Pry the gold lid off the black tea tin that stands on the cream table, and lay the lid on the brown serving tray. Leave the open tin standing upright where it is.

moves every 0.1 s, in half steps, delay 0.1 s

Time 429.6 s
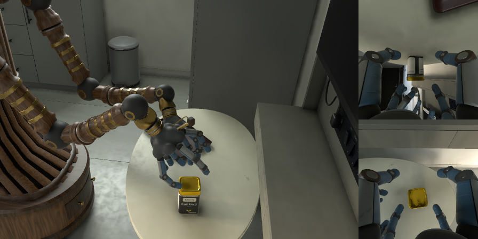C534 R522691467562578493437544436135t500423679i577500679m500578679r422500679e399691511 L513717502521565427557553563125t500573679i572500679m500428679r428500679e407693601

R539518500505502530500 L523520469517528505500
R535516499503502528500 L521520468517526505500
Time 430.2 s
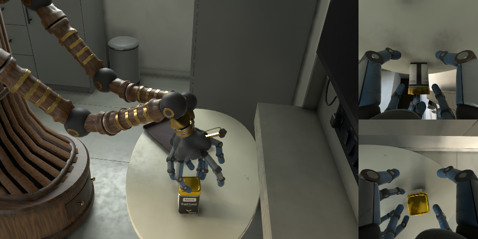C534 R532699467538592495426527438135t500423679i577500679m500578679r422500679e418675509 L518725490501575434570547554125t500573679i572500679m500428679r428500679e427675590

R504534501499500502500 L500510461
R499530502 L500506469
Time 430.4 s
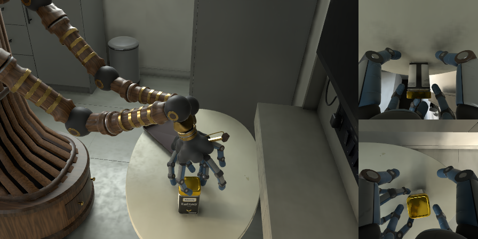C534 R532703467537593495426526438135t500423679i577500679m500578679r422500679e418676508 L518726486501576435570546554125t500573679i572500679m500428679r428500679e429672587

R498522501 L500502477
R498510501 L497500489
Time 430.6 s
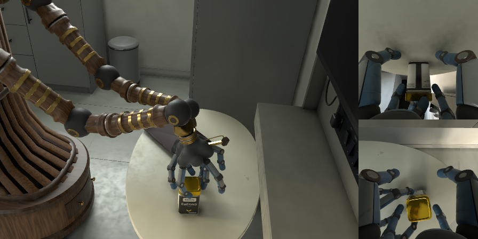C534 R532706467537593495426526438135t500423679i577500679m500578679r422500679e417677508 L518727483501576435570546554125t500573679i572500679m500428679r428500679e430670585

hold
hold
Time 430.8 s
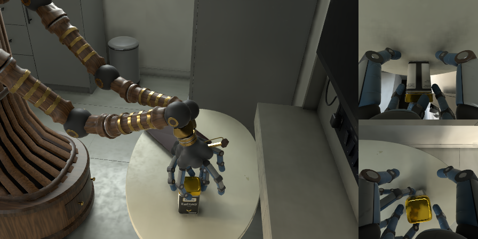C534 R532706467537593495426526438135t500423679i577500679m500578679r422500679e416677508 L518727482501576435570546554125t500573679i572500679m500428679r428500679e430670585

L499498502
hold
hold
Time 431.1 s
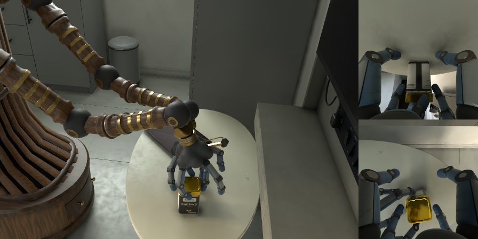C534 R532706467537593495426526438135t500423679i577500679m500578679r422500679e416677508 L518727482501576435570546555125t500573679i572500679m500428679r428500679e430670585

R499496502
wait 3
Rt500501500i497500500m500497500r503500500 Lt500498500i497500500m500503500r503500500
R497498503t500508500i488500500m500488500r512500500 L498498499t500492499i489500499m500511499r511500499
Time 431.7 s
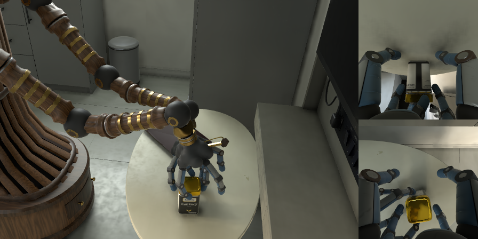C534 R532706467537593495426526438135t500423679i577500679m500577679r423500679e416677509 L518727482501576435570546555125t500572679i572500679m500428679r428500679e430670585

Rt500504500i496500500m500496500r504500500 Lt500496500i496500500m500504500r504500500
Rt500510499i486500499m500486499r514500499 L501496498t500490499i487500499m500513499r513500499
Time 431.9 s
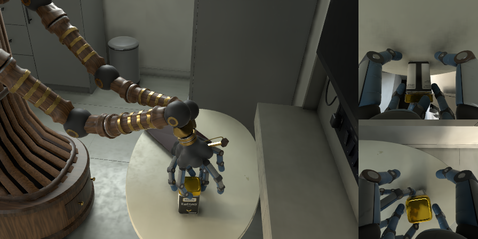C534 R532706467537593495426526438124t500428679i570500679m500571679r429500679e416677509 L518727482501576435570546555113t500567679i566500679m500434679r434500679e430670585

R498500501t500501500i501500500m499500500r499500500 Lt500499500i501500500m500499500r500499500
Rt500501500i501500500m500501500r499500500 L498498499t500498500i499500500m500501500
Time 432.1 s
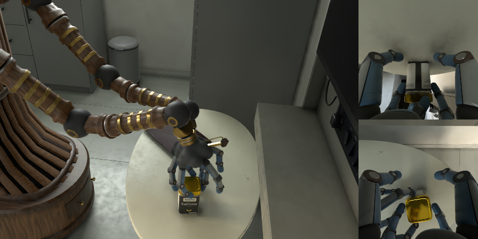C534 R532706467537593495426526438118t500432679i566500678m501569679r431499679e416677509 L519727482501576434570546555106t500563679i562500678m500437679r436501679e430669585

Rt500499500i504500500m499500500r500501500 L496498499r500499500
R497500503t500503500i499500500m499500500r500501500 Lt500498500i498500500m500502500r500499500
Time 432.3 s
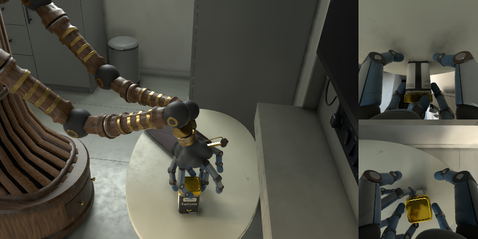C534 R532706467537593495426526438121t500430679i569500679m501571679r430500679e416677509 L518727482501576435570546555109t500564679i564500679m500436679r434500679e430669585

Rt500505499i491500499m499492499r508501499 L498498499t500495499i493500499m500507499r508500499
Rt500512498i480500497m499481497r519500497 L499498498t500488498i483500497m500517497r518500497
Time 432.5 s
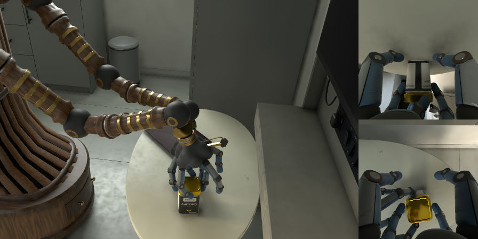C534 R532706467537593495426526438118t500433679i567500679m501570679r431500679e416678509 L518727481501576435570546555105t500562679i562500678m501437678r435501678e430669585

R498500501t500520496i469500493m499468494r532500494 Lt500480495i471500492m499530492r531499492
R498498501t500519496i473500493m498467493r533501493 L498498499500498500500t500479494i470500490m499534490r535498490
